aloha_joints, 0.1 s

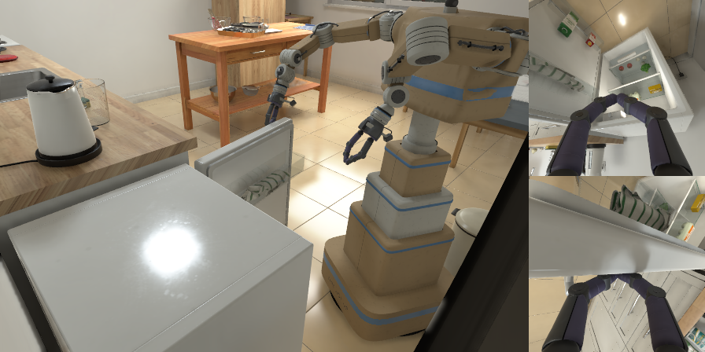R joints 76 53 -99 79 -37 3 66, 517 -337 826, 40 33 -85, 54 67 51, 0, tips 0 -6 146, 0 9 146. L joints 103 6 -123 124 -73 -37 119, 396 146 894, 55 0 -84, 0 100 0, 0, tips 0 7 146, 0 -6 146. Torso joints 512. Base. Camera 932 1022 1409, -24 -83 -51, -96 27 2
[1.793, 0.103, -2.143, 2.163, -1.269, -0.647, 2.073, 0.00, 0.000, 0.007, 0.146, 0.000, -0.006, 0.146, 1.318, 0.919, -1.722, 1.377, -0.644, 0.044, 1.143, 0.00, 0.000, -0.006, 0.146, 0.000, 0.009, 0.146, 0.512, 0.000, 0.000, 0.000]

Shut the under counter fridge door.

[1.796, 0.104, -2.141, 2.165, -1.270, -0.644, 2.074, 0.00, 0.000, -0.002, 0.142, 0.000, 0.007, 0.140, 1.332, 0.940, -1.792, 1.602, -0.566, -0.108, 1.114, 0.00, 0.000, -0.004, 0.146, 0.000, 0.005, 0.147, 0.511, 0.000, 0.000, 0.000]
